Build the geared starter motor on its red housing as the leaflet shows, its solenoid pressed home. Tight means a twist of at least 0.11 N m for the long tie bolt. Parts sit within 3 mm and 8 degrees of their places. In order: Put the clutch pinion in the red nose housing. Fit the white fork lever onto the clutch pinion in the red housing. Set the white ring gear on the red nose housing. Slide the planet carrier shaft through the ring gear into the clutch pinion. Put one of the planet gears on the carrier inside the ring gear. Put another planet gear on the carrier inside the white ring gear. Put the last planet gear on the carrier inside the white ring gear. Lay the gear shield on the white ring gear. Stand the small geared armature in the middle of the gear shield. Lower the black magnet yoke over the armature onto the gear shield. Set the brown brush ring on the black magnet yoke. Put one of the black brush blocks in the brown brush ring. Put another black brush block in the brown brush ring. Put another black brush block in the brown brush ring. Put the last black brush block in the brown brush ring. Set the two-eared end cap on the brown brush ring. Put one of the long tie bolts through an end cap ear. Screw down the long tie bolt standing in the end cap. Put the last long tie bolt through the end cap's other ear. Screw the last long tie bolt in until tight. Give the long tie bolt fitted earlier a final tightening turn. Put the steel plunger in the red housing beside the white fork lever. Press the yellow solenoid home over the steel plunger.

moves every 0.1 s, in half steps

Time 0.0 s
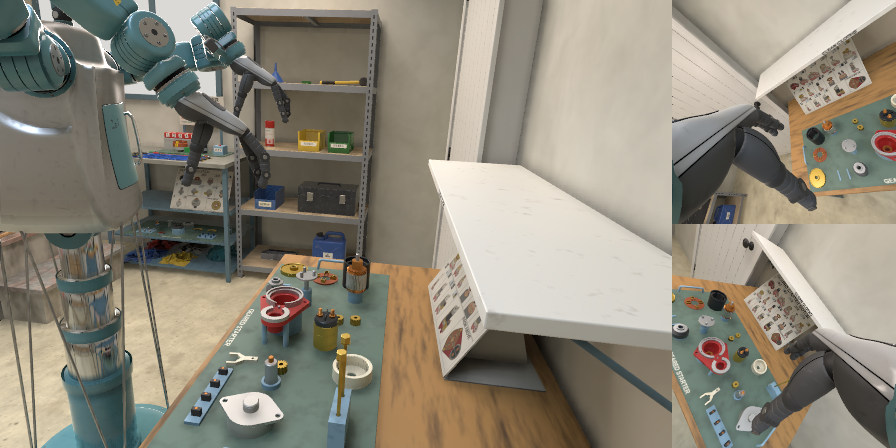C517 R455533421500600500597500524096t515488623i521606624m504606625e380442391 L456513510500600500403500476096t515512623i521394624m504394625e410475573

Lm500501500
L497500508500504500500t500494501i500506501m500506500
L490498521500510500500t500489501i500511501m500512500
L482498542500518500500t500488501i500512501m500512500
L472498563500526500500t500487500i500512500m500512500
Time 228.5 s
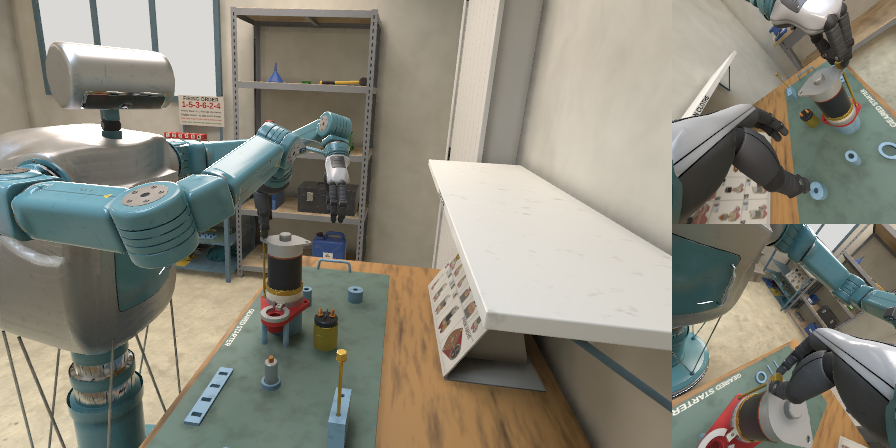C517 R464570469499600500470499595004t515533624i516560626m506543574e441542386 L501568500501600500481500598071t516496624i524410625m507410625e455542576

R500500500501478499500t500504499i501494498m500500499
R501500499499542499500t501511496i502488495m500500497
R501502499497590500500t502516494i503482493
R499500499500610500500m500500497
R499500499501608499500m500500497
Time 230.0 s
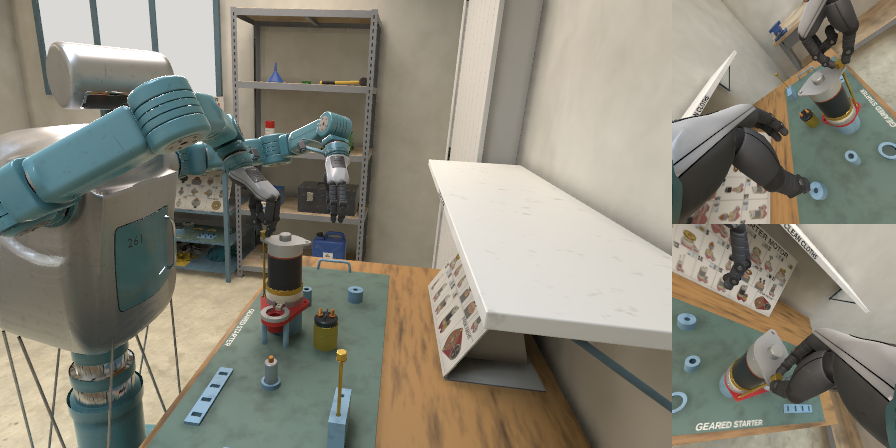C517 R464570469500600501571501430001t515535624i517558625m506544563e438509413 L501567501501600500481500598071t516496624i524410625m507410625e455542576

R500500500499614499500t502511497i501488496e499500585
R500500500499568499500t500503499i500497499m500500501
R500500500499524499500t499500500i500501500m500499501
R499500499t500499500i501501500
Rt500499500i500502500
R500500500t500499500i500502500
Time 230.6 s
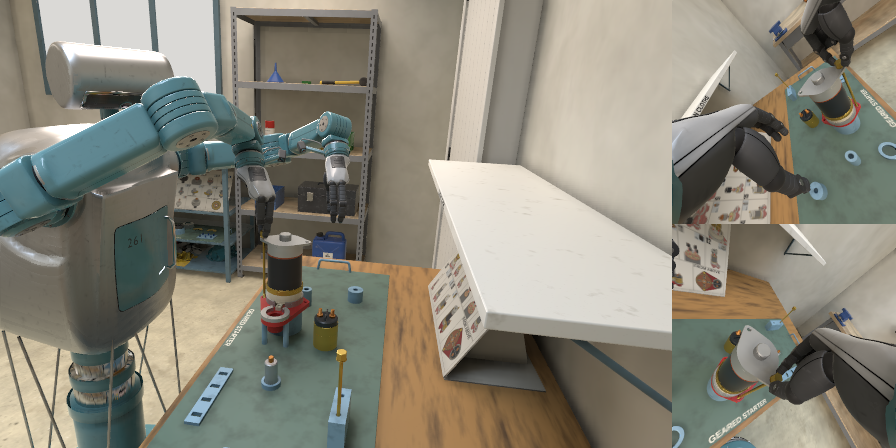C517 R463570469500600500536499407005t515532624i516560625m506544564e438509424 L501568500500600500481500598071t516496624i524410625m507410625e455542576

hold
hold
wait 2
R503500500501450501500
R503502500501402501500
R500500500500378500500t500499500i499501500m500500502
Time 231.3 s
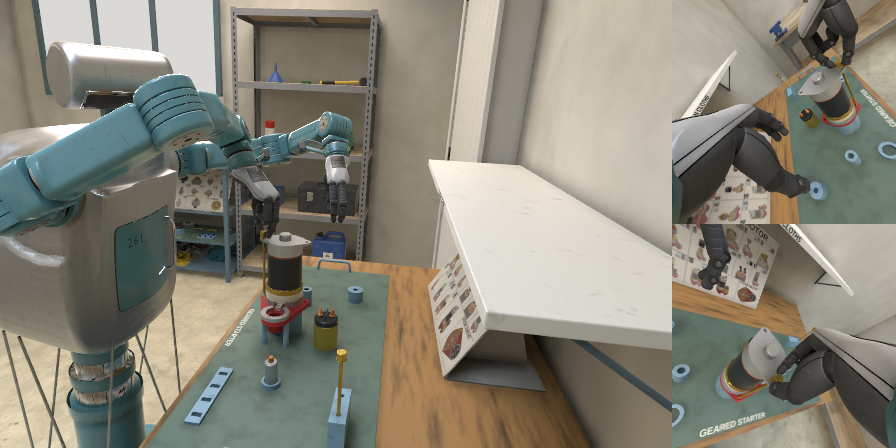C517 R464571469500600500573500432006t515532624i516562625m506544564e438508417 L501568501501600500481500598071t516496624i524410625m507410625e455542576

R500500500500376500500m500500504e492502397
R500500500500376500500m500500502
R499500499500378500500m500500502
R499500499501380501500m500500502e483546388
R500500500501382501500t500499500i500501500m500501504
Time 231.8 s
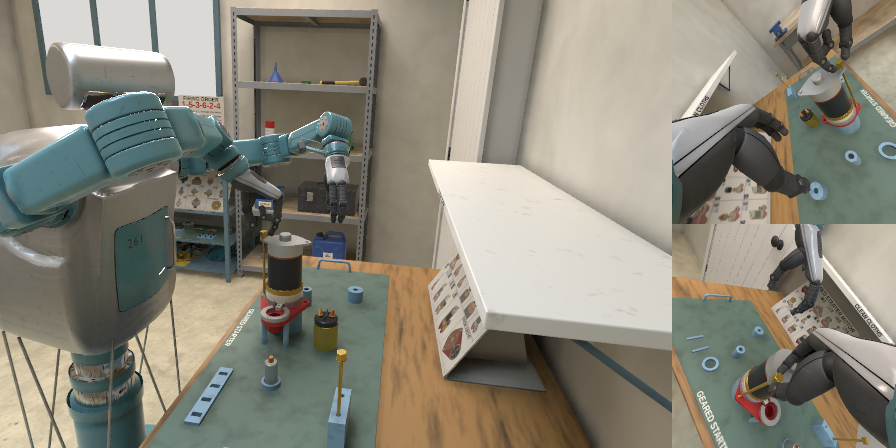C517 R463571469500600499594501535007t515531624i516563625m506543568e435514389 L501568500500600500481500598071t516496624i524410625m507410625e455542576

R501500499500390500500m500501504
R503498500500396500500m500501503
R503500500501400501500m500500502
R503500500501402501500m500500502
R501500499500400500500t501502500i500499500m500499503e528590515
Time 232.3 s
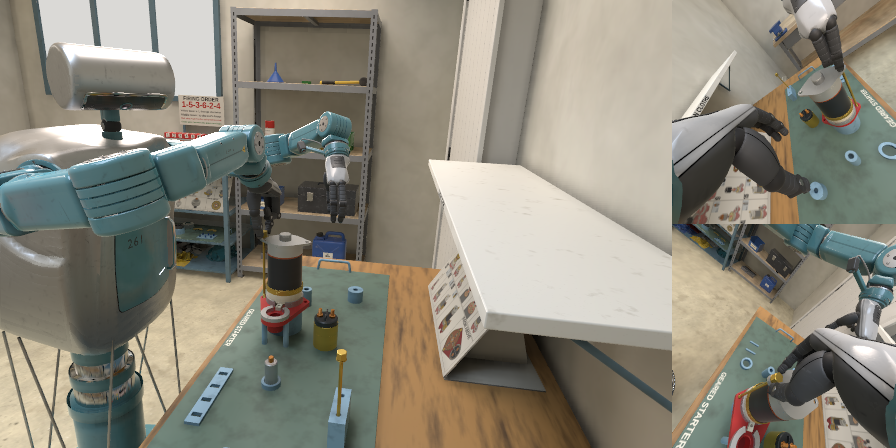C517 R464570469500600499528501596009t515530624i516564625m507544572e435529378 L501568500501600500481500598071t516496624i524410625m507410625e455542576

R500500500500394500500t500504500i500496500
R500504500500390500500
R500500500501420499500t500502500i500499500
R500500500t500503499i500496499m500500499
R500500500499530499500t501509497i501490497m500500497
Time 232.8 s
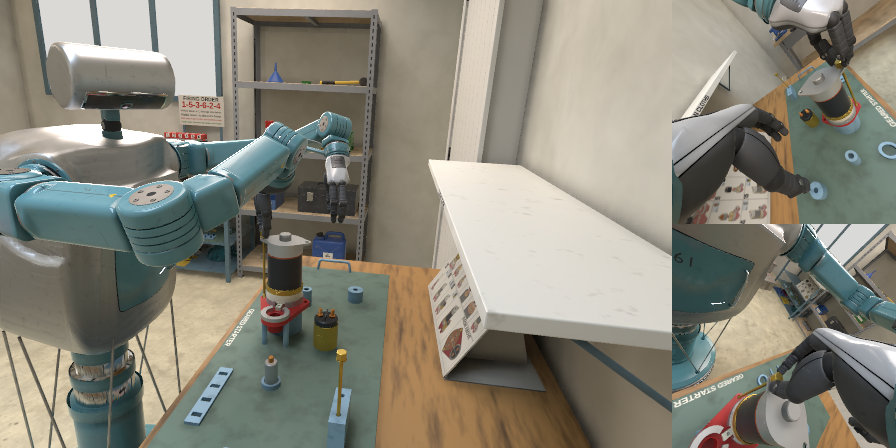C517 R464571469500600500467500595003t515534624i515561625m507543574e442542388 L501568500500600500481500598071t516496624i524410625m507410625e455542576

R500502500499584499500t502517494i503482493
R500500500499608499500m500500497
R499500499500608500500i503484494m500500497
R500500500501604501500m500500497
R500500500501602499500m500500497
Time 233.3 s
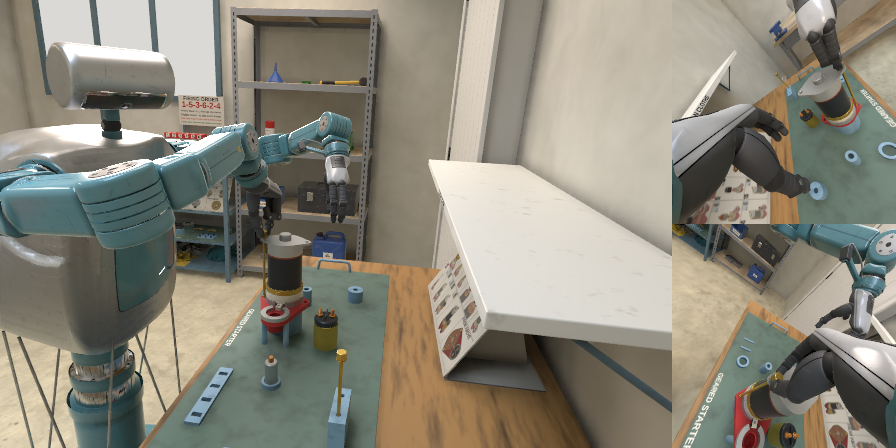C517 R464571469499600499556501583001t515535623i516559625m507544569e436533378 L501568500500600500481500598071t516496624i524410625m507410625e455542576

R500500500501604499500m500500497
R499500501500612500500
R500500500500620500500m500500497
R501500501500624500500
R501500501500624500500e515446613
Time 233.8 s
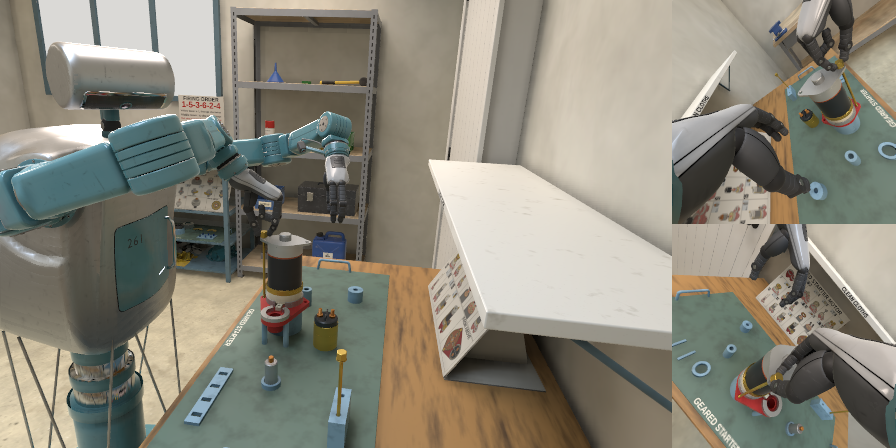C517 R464571469499600500600501494001t515535624i517559625m507544565e440520394 L501568500500600500481500598071t516496624i524410625m507410625e455542576

R501500501500624500500t503516494m500501498e496426619
R501500501499626499500e488438617
R501500501499626499500
R501500501500620500500t502514496i501489496
R501500501500580500500t501505499i500496499
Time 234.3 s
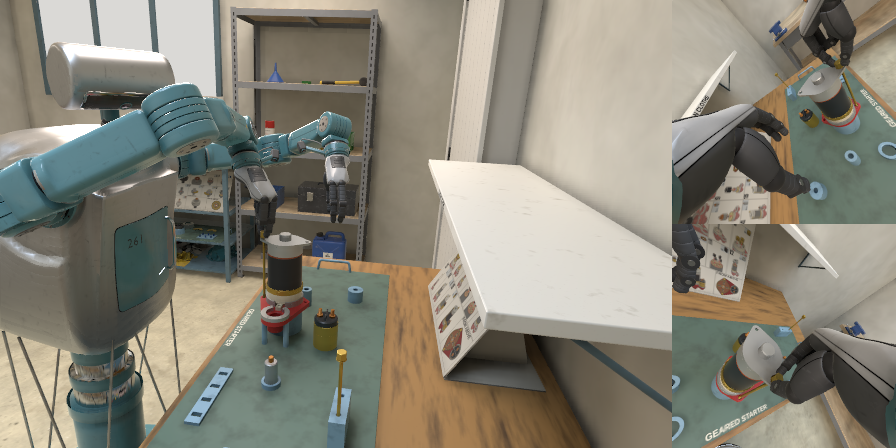C517 R464571469501600500543500409002t514535624i516558625m507545563e439511421 L501568501500600500481500598071t516496624i524410625m507410625e455542576

R500500500499534501500t501500500i500501500
R500500500t501499500
R500500500501500501500t501498500i500502500
Ri500501500
R500500500501494501500
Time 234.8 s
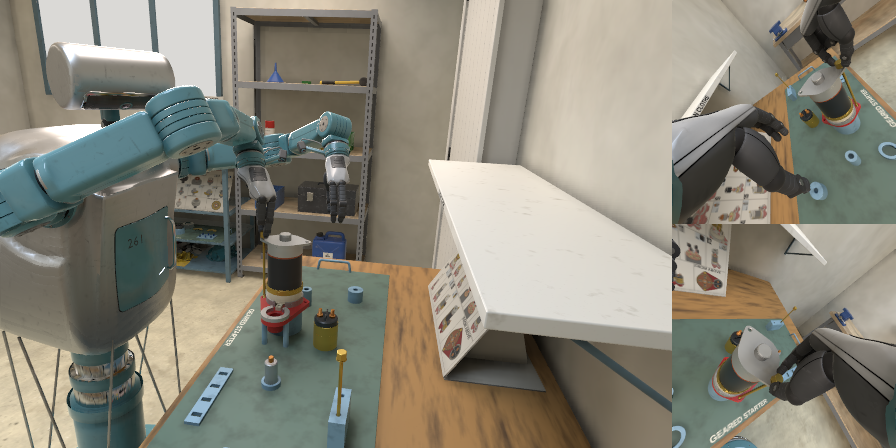C517 R464571469500600500537500407006t514532624i516561625m507545563e440512423 L501568500501600500481500598071t516496624i524410625m507410625e455542576

R500502500501456501500
R500502500500408500500e487470443
R500500500500382500500i500501500m500500502e478462420
R499498499500378500500t501499500
R500500500500378500500
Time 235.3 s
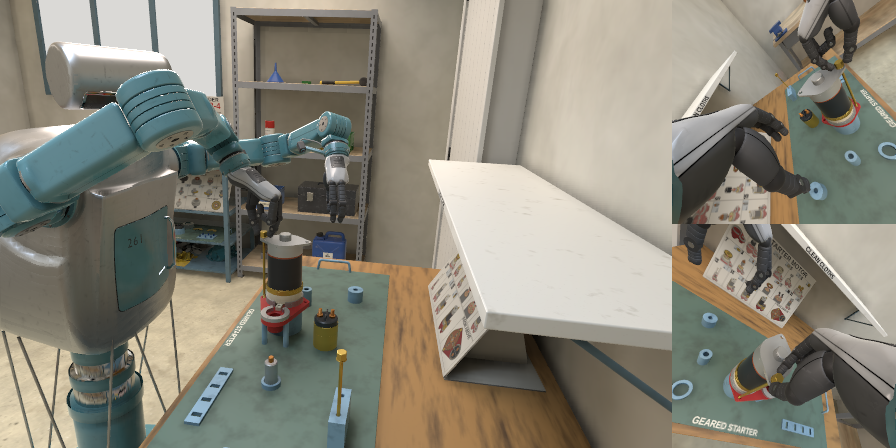C517 R464571469500600500595500468007t515531624i516562625m507545565e437507408 L501568501501600500481500598071t516496624i524410625m507410625e455542576

R500500500500376500500m500500502
R499498499500378500500i499501500
R499498499500382500500t500499500m500498505
R501500499501390501500i499501500
R503502500501396501500m499499504
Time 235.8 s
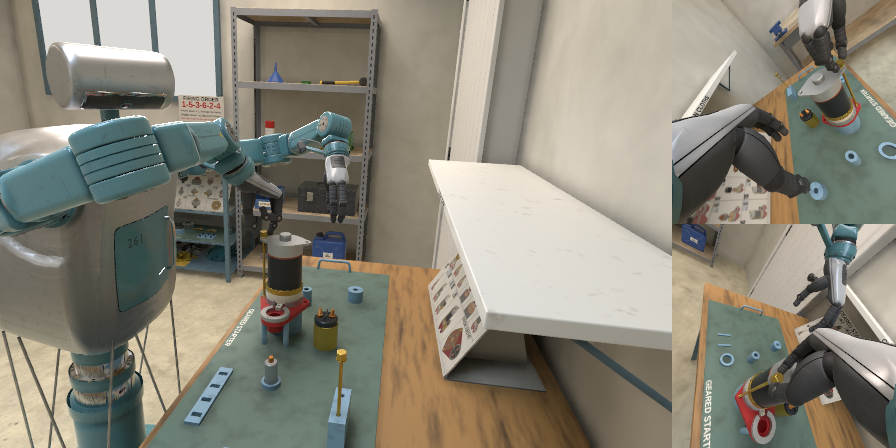C517 R463571469500600499574501567008t515530624i515563625m507543570e434520381 L501568500501600500481500598071t516496624i524410625m507410625e455542576

R503500500501400501500
R503500500500402500500m500500502
R503500500500400500500t500501500m500501504e528584517
R501502499500394500500t500504500i500496500e536588540
R499502499500388500500
